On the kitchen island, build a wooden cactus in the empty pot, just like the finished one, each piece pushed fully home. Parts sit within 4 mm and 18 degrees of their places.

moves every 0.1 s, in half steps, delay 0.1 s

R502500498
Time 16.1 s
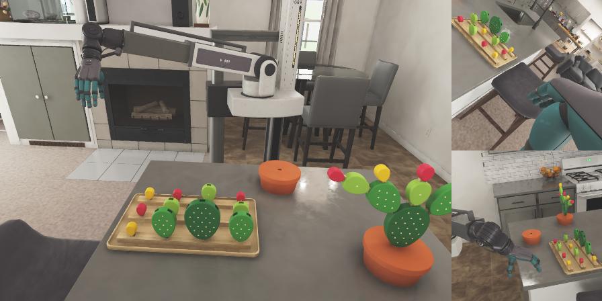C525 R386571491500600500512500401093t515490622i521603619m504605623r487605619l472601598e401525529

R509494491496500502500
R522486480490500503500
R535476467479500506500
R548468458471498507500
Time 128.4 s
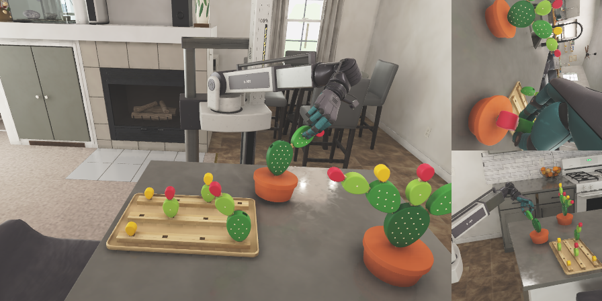C525 R561579447438578505490498401023t513524623i520558622m506566624r492529565l483531556e576544492

R514480499t503500499i500503500m499496497
R524468498t504498499i501508501m499499498r500500503l500500505
R539450496t503497499i502512501m500505498r499501506
R543436490t502500499m501508500l500501509
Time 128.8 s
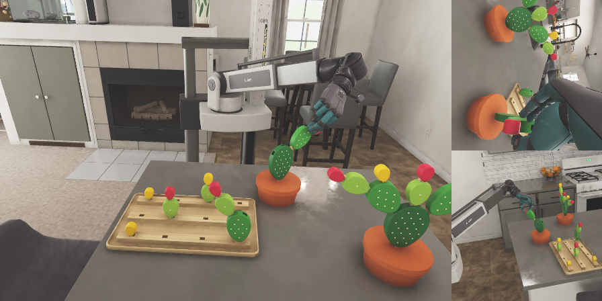C525 R566573447438578505489498401030t516521622i521566623m505566622r492529568l483530560e581538491

R519434470500500502500t500501499i502505500r499503506l500501506
R487444447502498504500t499502500m501502501r500502505
R458468428502498504500i501501500l500501502
R441490418500498504500r500501503l500501502
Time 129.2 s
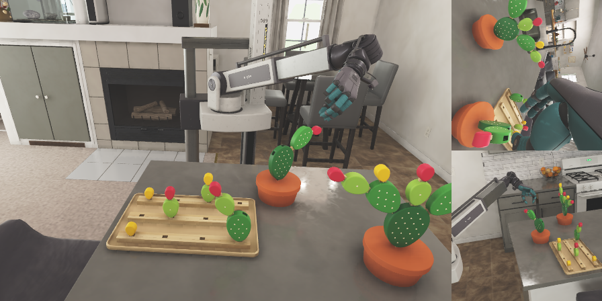C525 R564561434436577505490499401033t516523622i523571623m506572623r492531575l482532566e582528481

R436500414499498506500t499501500r500500503l500501505
R436502414501498506500
R436504414499498506500l500501502
R436506414499496506500l500500501
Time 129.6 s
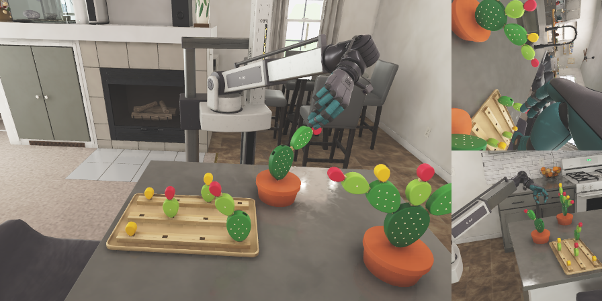C525 R552561418433574505491499400033t515523622i524571623m506572623r492531578l482532570e572529464

R436512414499496506500l500500501
R437522416500496504500
R441538420500498504500
R443552424499498506500
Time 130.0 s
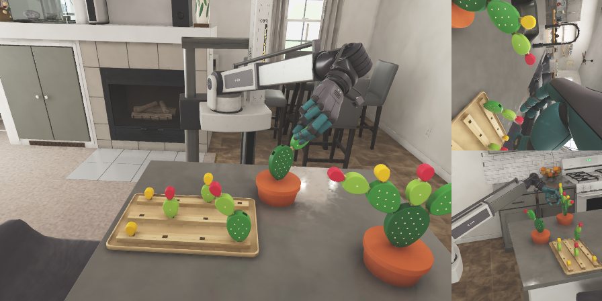C525 R539566400430572505493500400033t515524622i524571623m506572623r492531578l482532570e562533448

R448564433
R453574439500498504500
R457582444500496504500
R461586448
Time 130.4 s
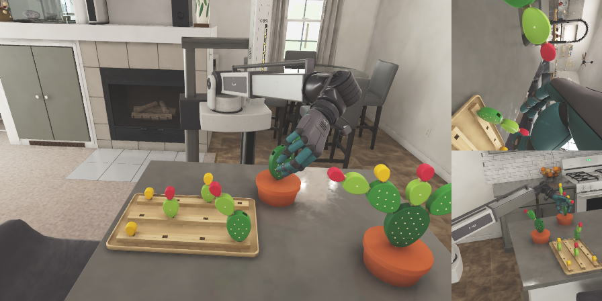C525 R527583385428569504494500400033t515524622i524571623m506572623r492531578l482532570e554547436

R464582455500498502500
R463574460
R466558475
R471538489
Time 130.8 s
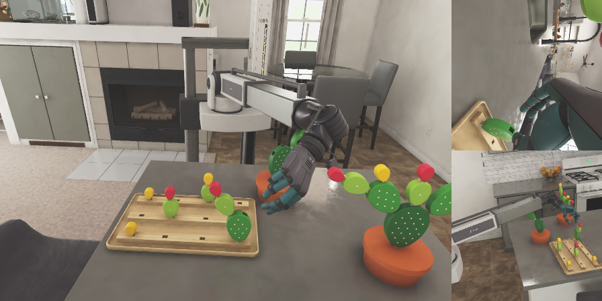C525 R520598378427568504495500400033t515524622i524571623m506572623r492531578l482532570e548561428

R480518498
hold
hold
hold
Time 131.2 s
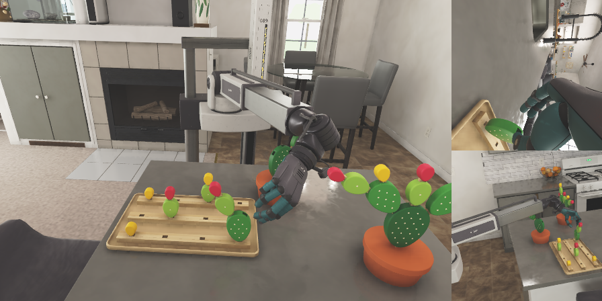C525 R519599378427568503495500400033t515524622i524571623m506572623r492531578l482532570e546563428

hold
hold
R500498502
R500498502500500502500
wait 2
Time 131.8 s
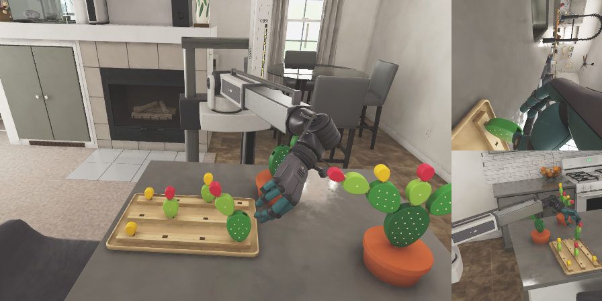C525 R519599378426568503495499400033t515524622i524571623m506572623r492531578l482532570e547563428

R488512501500498500500t500501500m500499500
R476522502t500505500i500496500m500496500
R466530501m500496500
R462534500500498500500t500504500i500496500m500496500
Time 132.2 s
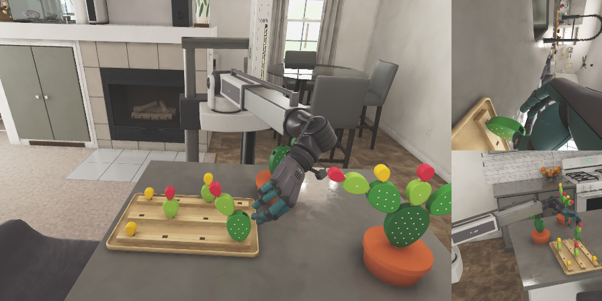C525 R516602379426567503496499400028t515526622i524569623m506569623r492531578l482532570e543567429

R464530501t500504500i500496500m500496500
R474522502i500496500m500496500
R486512501t500504500i500496500m500496500
Rt500504500i500496499m500496500
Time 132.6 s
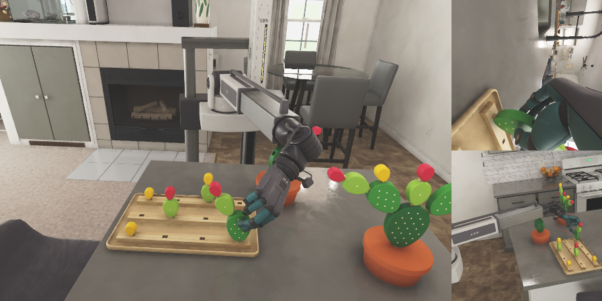C525 R510608379426567502497499400018t515531622i524564623m506564623r492531578l482532570e538571430

Rt500504500i500496499m500496500
Rt500502499i500499500m500499500
Rt501508497i499498500m500497499r500499498l501500499
Rt501513495i499494499m499495497r500499496l501499496
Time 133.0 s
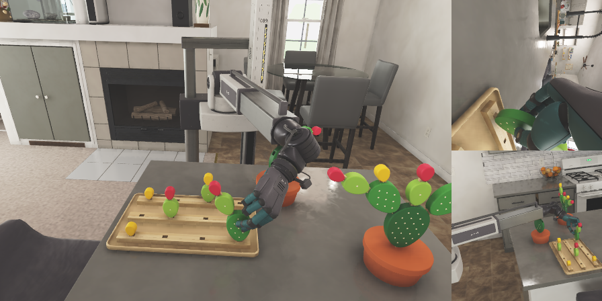C525 R509608379426567502497499400015t515532622i524563623m507562623r492531578l482532570e538571430

Rt501514495i499493499m499493497l502499496
Rt501515495i499492498m499492497r500499496l502499496
Rr500499496l501500496
Rr500499496l501499496
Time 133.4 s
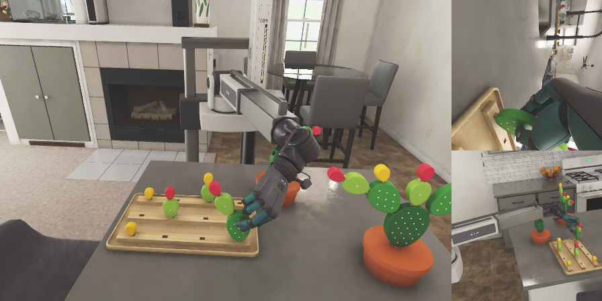C525 R509608379426567502497499400013t515533622i523562623m506562623r492530573l483531563e538571430

Rr500499496l501499496
Rr500499496l501500496
Rr500499496
Rr500499496
R498496500r500500496l500500498
R496480500
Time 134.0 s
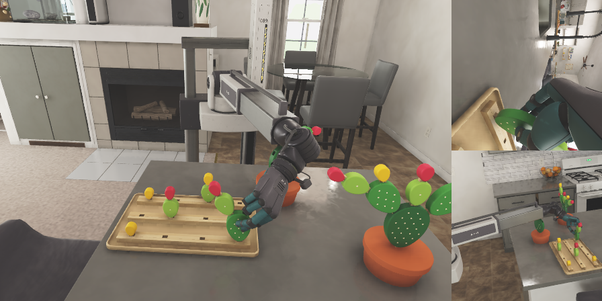C525 R509608379426567502497499400013t515533622i523562623m506562623r492528567l484531558e538571430

R496458502500500498500
R498444518501500494500r500500497
R500436538501498488500
R504436561500496480500
